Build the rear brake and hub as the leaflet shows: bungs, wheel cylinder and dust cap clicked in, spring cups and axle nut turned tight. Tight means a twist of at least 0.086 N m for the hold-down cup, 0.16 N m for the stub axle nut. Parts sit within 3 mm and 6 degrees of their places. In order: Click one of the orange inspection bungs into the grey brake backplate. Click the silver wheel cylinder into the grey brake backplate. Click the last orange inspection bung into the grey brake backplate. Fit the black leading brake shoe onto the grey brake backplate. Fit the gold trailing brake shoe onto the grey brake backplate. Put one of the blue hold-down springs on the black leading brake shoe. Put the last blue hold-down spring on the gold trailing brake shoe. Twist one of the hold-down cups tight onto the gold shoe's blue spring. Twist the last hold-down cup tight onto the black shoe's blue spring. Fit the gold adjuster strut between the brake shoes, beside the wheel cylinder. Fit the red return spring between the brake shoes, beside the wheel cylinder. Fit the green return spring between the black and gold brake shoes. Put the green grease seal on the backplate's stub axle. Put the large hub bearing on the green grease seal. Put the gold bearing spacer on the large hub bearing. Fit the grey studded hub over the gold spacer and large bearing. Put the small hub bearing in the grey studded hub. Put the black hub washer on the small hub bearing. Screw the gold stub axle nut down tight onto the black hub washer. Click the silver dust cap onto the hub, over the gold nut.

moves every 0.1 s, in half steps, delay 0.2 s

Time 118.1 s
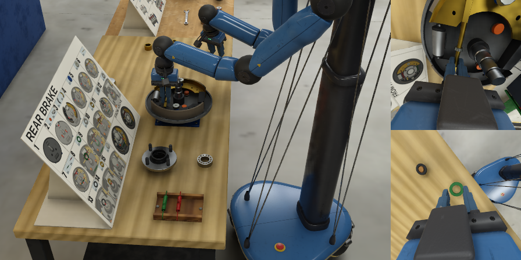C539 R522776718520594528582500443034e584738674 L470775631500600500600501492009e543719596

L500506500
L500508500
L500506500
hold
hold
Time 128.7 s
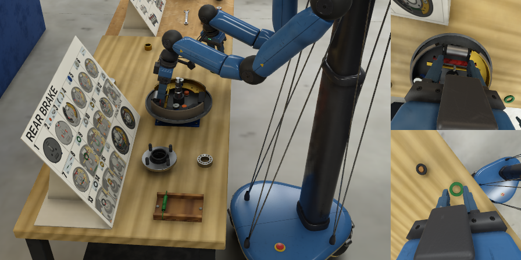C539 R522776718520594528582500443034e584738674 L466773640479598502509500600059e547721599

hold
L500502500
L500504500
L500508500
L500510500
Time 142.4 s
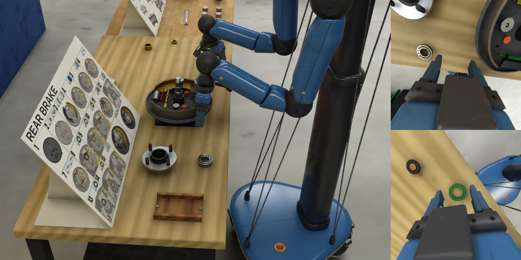C539 R521788719519594528583500444065e584738674 L502770591488599502508499600066e583738574

L509516422499500506500
L506522448
L502524472
L501516488
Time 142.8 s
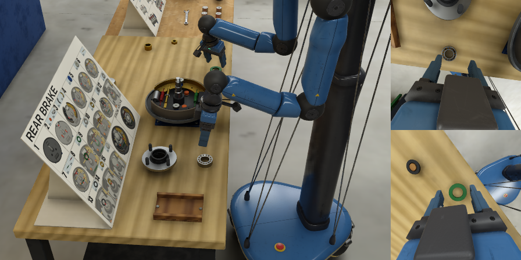C539 R521787719519594528583500444065e584738674 L505773570483599502508499600066e591738572

hold
hold
hold
hold
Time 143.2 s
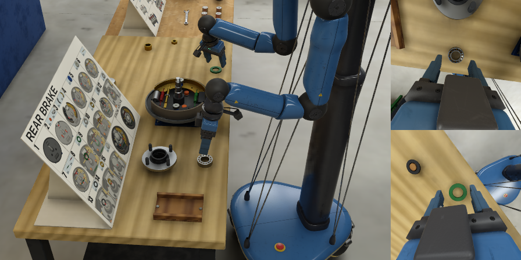C539 R521788719519594528583500444065e584738674 L505776567483599501508500600066e593738572

hold
hold
R500500498
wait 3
R500518498
R502536498
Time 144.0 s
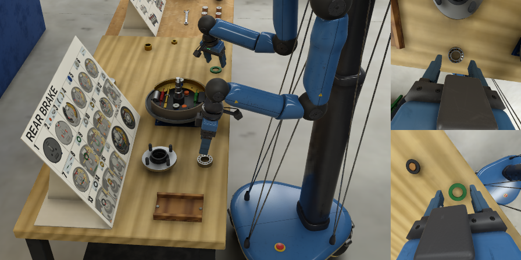C539 R521788719519594528583500444065e585738674 L505776567483599501508500600066e593738572

R502534498
R500520498
R500510500
hold
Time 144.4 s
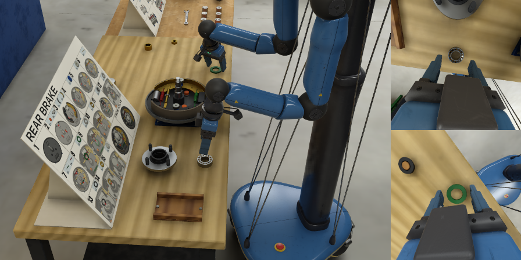C539 R521793719519594528583500444065e585738674 L505776567483599501508500600066e593738572

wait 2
R500498500500500500460
R500498500500500500460
R500500500500500500460
hold
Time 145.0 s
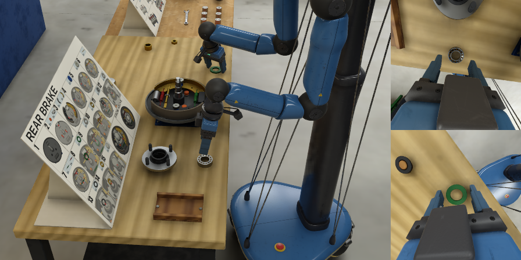C539 R521794719519594528583500444065e585738674 L505776567483599501508500600066e593738572

R500500500500500500460
R500498500500500500490
R500498500500500500490
R500500500500500500490
hold
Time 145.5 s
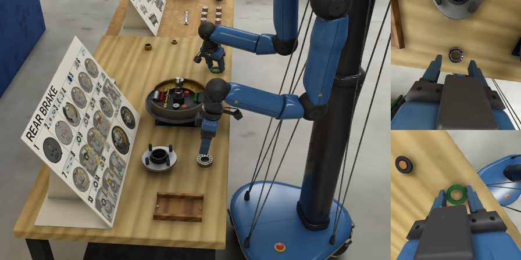C539 R521794719519594528583500444050e585738674 L505776567483599501508500600066e593738572

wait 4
R500488500
R499472496500498500500
R489452477500482500500
R475436455500464500500
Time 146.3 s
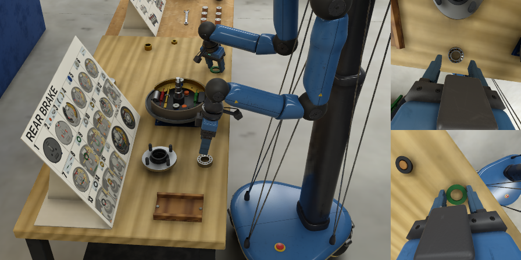C539 R521794719519594528583500444050e585738674 L505776567483599501508500600066e593738572

R462434432500446498500
R452440413500432498500
R448444404500426500500
R448446404498426500500
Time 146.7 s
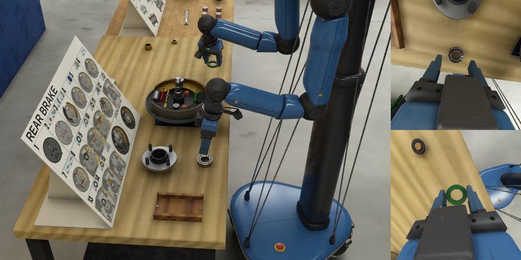C539 R516781710511594532594500467050e587737676 L505776567483599501508500600066e593738572

R448446404498426500500
R446446402498424500500
R446444402498424500500
R447444400498426502500
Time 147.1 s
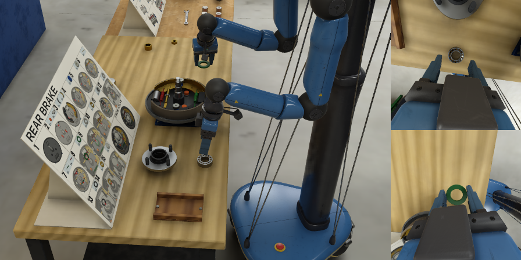C539 R505769689492594534598500522050e585738680 L505776567483599501508500600066e593738572

R447444398499426504500
R447446400499426506500
R449454400497426503500
R454464405500430500500
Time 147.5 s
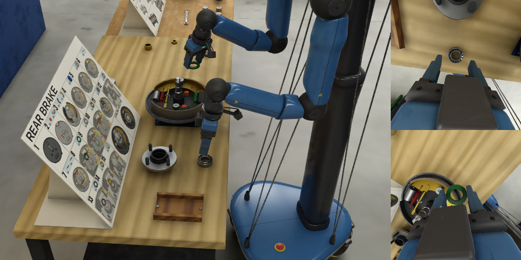C539 R493757667474594524571501571050e575738679 L505776567483599501508500600066e593738572

R460480415503438497500
R467494429503448497500
R478506452500464498500
R488514471498478498500
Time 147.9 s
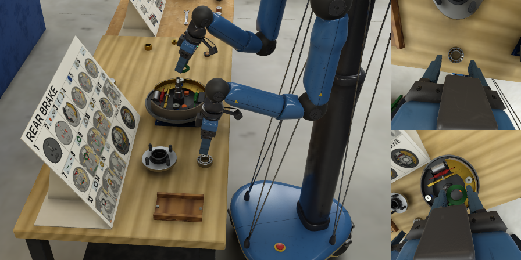C539 R484749647466594509526500597050e563738673 L505776567483599501508500600066e593738572

R494516488
R498512498500498500500
hold
hold
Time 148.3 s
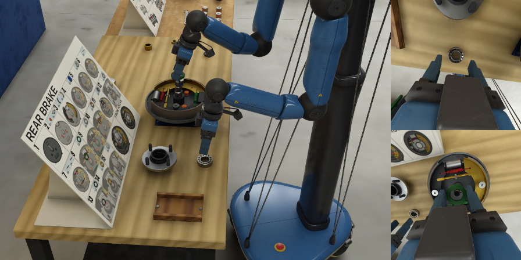C539 R480751639466594503508500600050e560737671 L505776566483599501508500600066e593738572

hold
hold
hold
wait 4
R500514500
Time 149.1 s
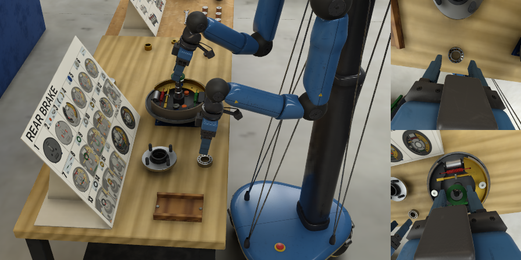C539 R480752639466594503507500600050e560737671 L505776567483599501508500600066e593738572

R500528500
R502538502
R502544500
R502548500
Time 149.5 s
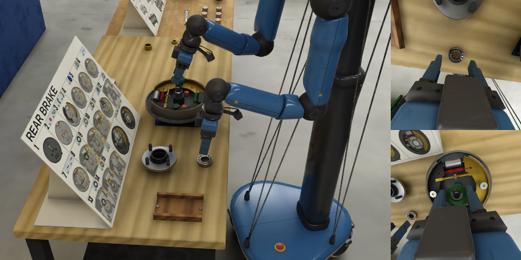C539 R480756639466594503507500600050e562737672 L505776566483599501508500600066e593738572

R500548500
R500536500
R502522500
R500510500
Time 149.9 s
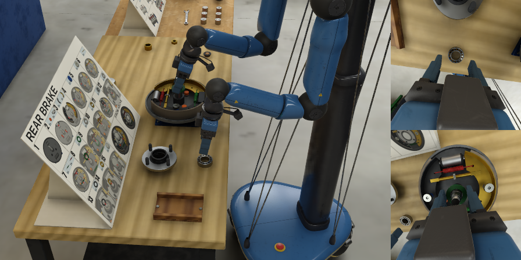C539 R480767639466594503508500600050e566738674 L505776567483599501508500600066e593738572

R500502500
hold
hold
R500512500
R500526500
